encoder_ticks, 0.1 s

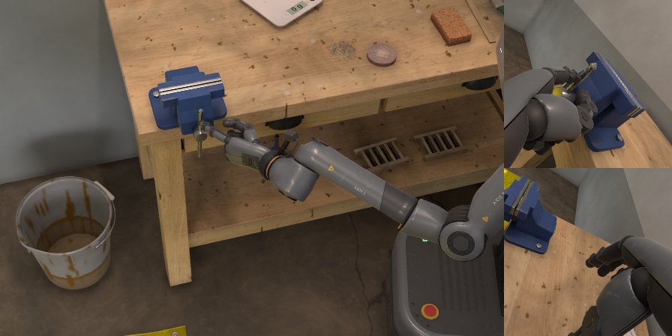R joints 53 89 -36 109 -102 71 -143, 550 -254 255, 0 0 -100, 100 0 0, 96, tips 17 -13 122, 29 106 124, 6 107 125, -18 107 121. L joints 21 19 -21 89 65 -29 47, 677 27 81, 13 -97 -21, -99 -15 6, 0, tips 35 -77 95, 32 -132 108, 6 -40 65, -13 -37 60. Torso joints 614. Camera 588 1249 1499, 3 -61 -79, -100 -7 2
2649,3060,1636,3292,893,2854,423,96,17,-13,122,29,106,124,6,107,125,-18,107,121,2291,2269,1808,3063,2784,1717,2578,0,35,-77,95,32,-132,108,6,-40,65,-13,-37,60,614

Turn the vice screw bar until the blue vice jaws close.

2648,3061,1636,3291,893,2852,421,96,17,-13,122,29,106,124,6,107,125,-18,107,121,2268,2262,1789,3065,2809,1733,2537,0,35,-78,95,30,-110,120,6,-40,65,-13,-37,60,614
